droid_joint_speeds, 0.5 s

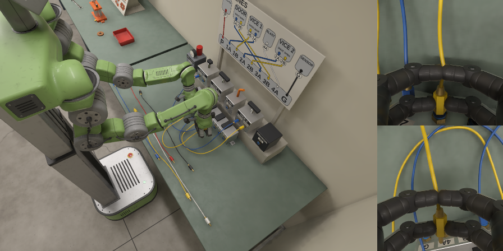R joints 14 -19 85 45 123 143 35, 484 -299 114, 0 0 -100, 26 97 0, 0, tips 18 -7 131, 18 4 130, -18 12 130, -18 -12 130. L joints -27 22 31 46 160 110 83, 549 -123 32, 0 -31 -95, 0 95 -31, 0, tips 18 7 130, 18 -3 130, -18 -11 129, -18 12 129. Torso joints 721. Base. Camera 115 -733 1049, 30 45 -84, 85 -53 2

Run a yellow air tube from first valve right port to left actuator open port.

[0.00, 0.02, -0.01, -0.01, 0.00, 0.00, 0.00, 1.00, 0.000, 0.000, 0.000, 0.000, 0.000, 0.000, 0.000, 0.000, 0.000, 0.000, 0.000, 0.000, 0.02, 0.09, -0.06, -0.07, 0.03, -0.05, 0.00, 1.00, 0.000, 0.002, 0.004, 0.000, 0.000, 0.005, 0.000, -0.004, 0.007, 0.000, 0.002, 0.006, 0.000, 0.000, 0.000, 0.000]
